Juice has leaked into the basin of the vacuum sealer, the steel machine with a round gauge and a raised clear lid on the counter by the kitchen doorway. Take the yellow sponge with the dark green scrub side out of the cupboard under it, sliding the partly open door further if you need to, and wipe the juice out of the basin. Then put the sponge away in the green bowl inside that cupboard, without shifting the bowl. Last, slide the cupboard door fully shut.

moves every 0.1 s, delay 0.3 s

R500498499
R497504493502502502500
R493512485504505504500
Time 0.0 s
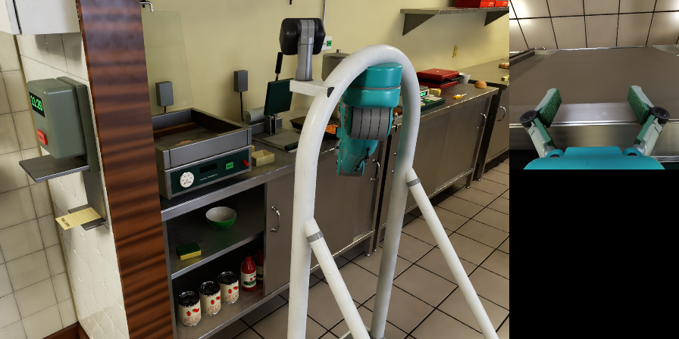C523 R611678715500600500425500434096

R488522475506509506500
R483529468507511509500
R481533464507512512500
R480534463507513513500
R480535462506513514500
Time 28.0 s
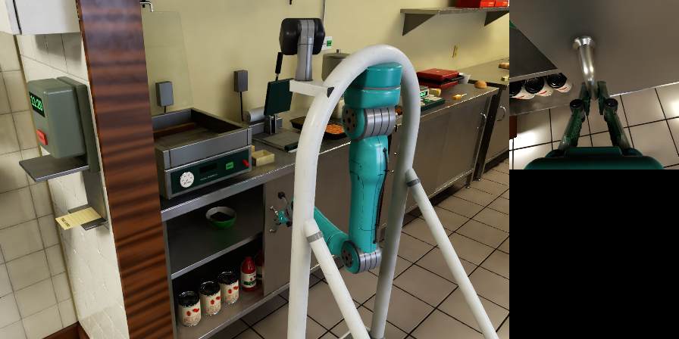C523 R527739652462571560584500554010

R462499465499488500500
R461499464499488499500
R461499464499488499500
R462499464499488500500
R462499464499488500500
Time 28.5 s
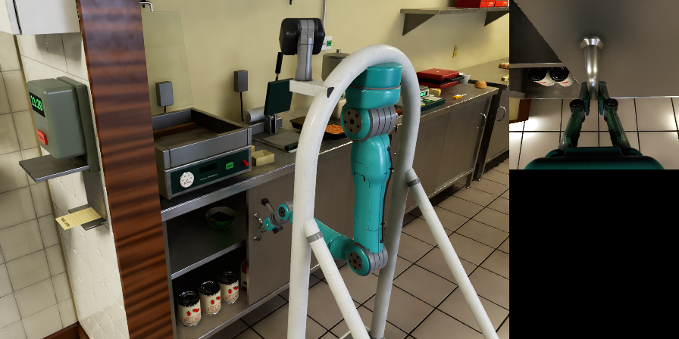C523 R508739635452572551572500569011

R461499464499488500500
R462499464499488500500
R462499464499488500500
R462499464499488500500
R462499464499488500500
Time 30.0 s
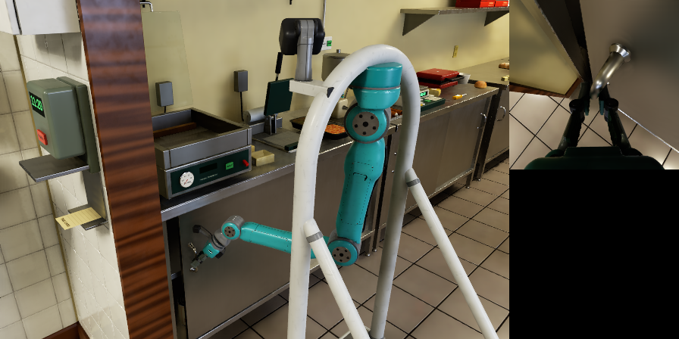C523 R443739578435575512517499598012

R497499495
R500499497
R500499498
R500499498
R500499497
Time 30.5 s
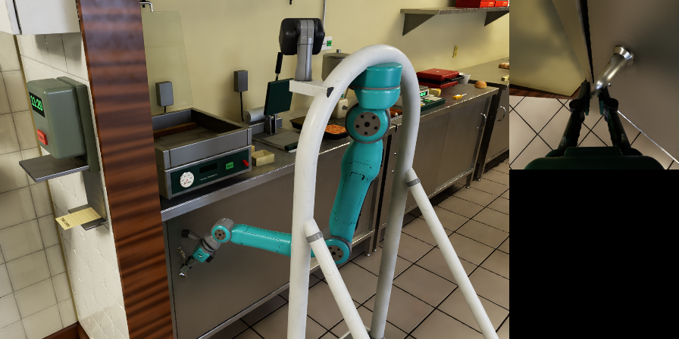C523 R436739572434575508511499599011

R499499497
R498499496
hold
R497499495
hold
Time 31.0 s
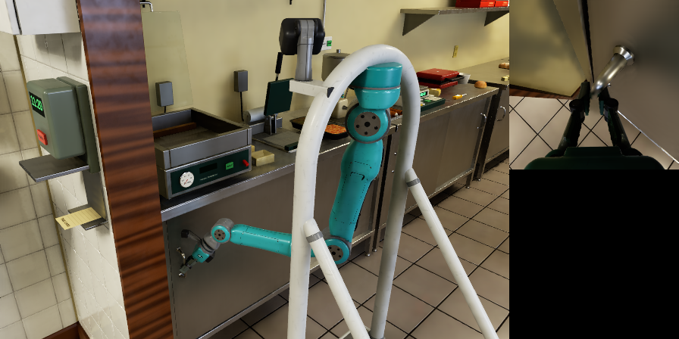C523 R436739571434575508511499599011

R496499494
R496499494499499500500
hold
hold
R500499499500500500500
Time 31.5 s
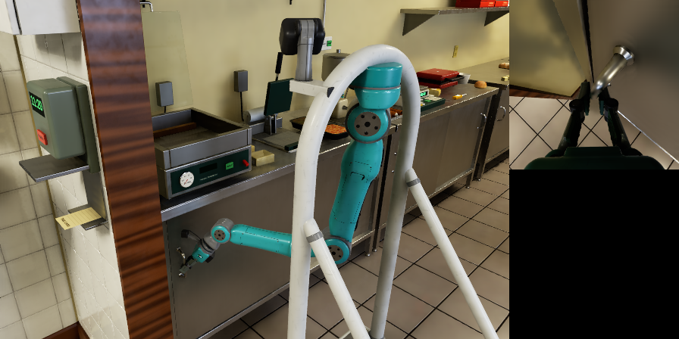C523 R436739571435575508511499599011

hold
R500499499
hold
R501499500
hold
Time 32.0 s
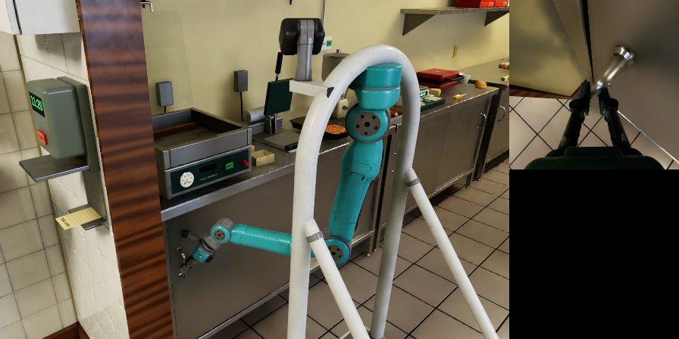C523 R436739571435575508511499599011

hold
hold
hold
hold
hold
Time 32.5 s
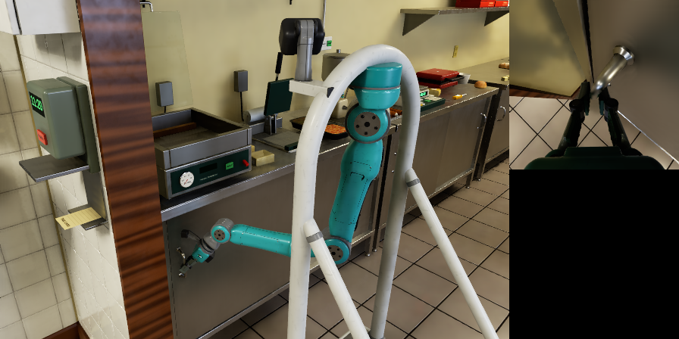C523 R436739571435575508511499599011

hold
R501499500500500500527
hold
hold
hold
